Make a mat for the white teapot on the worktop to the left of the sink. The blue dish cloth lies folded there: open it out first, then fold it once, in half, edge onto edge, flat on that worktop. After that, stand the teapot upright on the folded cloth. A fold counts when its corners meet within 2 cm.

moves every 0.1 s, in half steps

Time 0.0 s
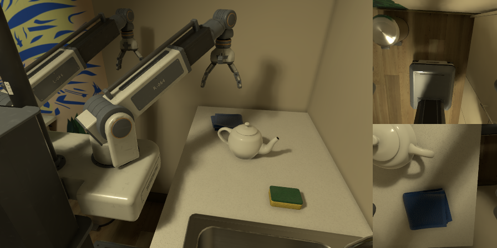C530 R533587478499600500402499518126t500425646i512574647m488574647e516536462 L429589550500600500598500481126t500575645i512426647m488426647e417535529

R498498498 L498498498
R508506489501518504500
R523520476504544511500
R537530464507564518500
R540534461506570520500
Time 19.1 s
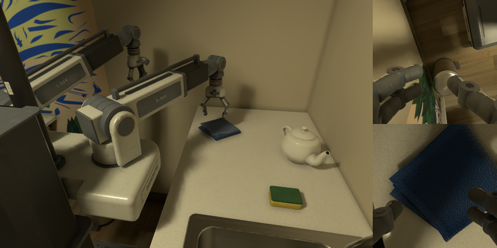C530 R529632502500600500598500481070t500456645i512543646m488543646e513572482 L437606535500600500449500414026t500522645i512479647m488479647e423550514

R431428519
R435432518500502502500
R459456512
R483482503
R498496500500500500500
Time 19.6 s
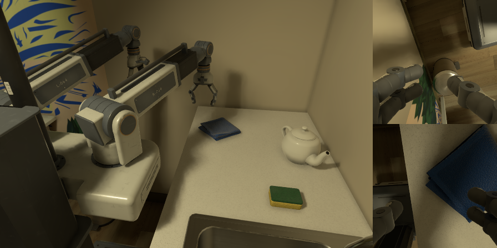C530 R517619506500600500598500480070t500456645i512543646m488543646e503562485 L437606535500600500449500414026t500522645i512479647m488479647e423550514

hold
R498500498500500498500t500504500i500496500m500496500
R496520501498500491500t500512500i500488500m500488500
R495540505496502481500t500512500i500488500m500488500
R495552507494504477500t500512500i500488500m500488500
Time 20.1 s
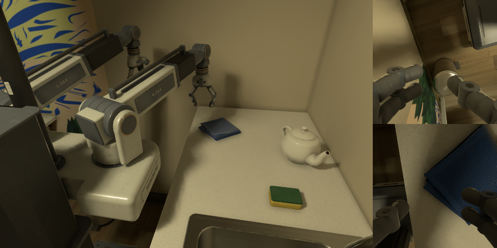C530 R517623506506600498598494480053t500465646i512534647m488535647e500565486 L437606535500600500449500414026t500522645i512479647m488479647e423550514

R493554507497504475500t500512500i500488500m500488500
R493554507497504475500t500503500i500497500m500498500
R493552507495504475500t500511497i500491498m500491498
R493552507494504477500t500501500i500499500m500499500
R493550507496502477500t500509498i500493499m500493499
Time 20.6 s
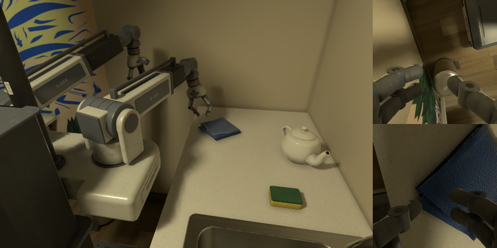C530 R516638508527596493593472477029t500478644i512523646m488523646e488579490 L437606535500600500449500414026t500522645i512479647m488479647e423550514

R495532503499502485500t500499501i500499501m500499501
R498510500499500494500t500504499i500496499m500497499
Rt500497502i500501501m500500501
Rt500498501
R498498498t500497501
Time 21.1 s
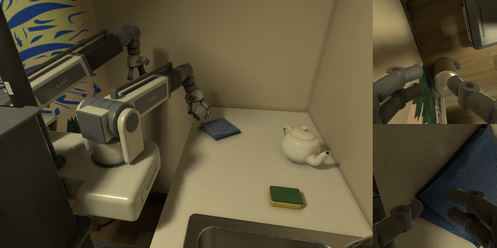C530 R516642509533594492591466477027t500478645i512522647m488522647e485583491 L437606535500600500449500414026t500522645i512479647m488479647e423550514

R498508498
R498520498
R498526500
R498526500
R498524500
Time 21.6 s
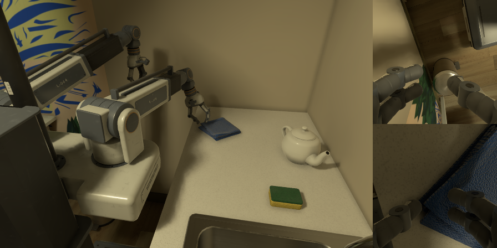C530 R516647509533594492591466477028t500477646i512522647m488522647e485587491 L437606535500600500449500414026t500522645i512479647m488479647e423550514

R498520498
R498510498
hold
hold
R500498498t500504500i500495500m500495500
R502498498t500505500i500494500
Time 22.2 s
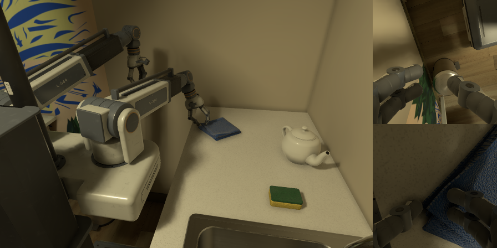C530 R516650509533594492591466477024t500479646i512520647m488520647e485590491 L437606535500600500449500414026t500522645i512479647m488479647e423550514

R502496498t500505500i500494500m500494500
R502496498t500505500i500494500m500494500
Rt500505500i500494500m500494500
R503496496t500505500i500494500m500494500
Rt500505500i500494499m500493499
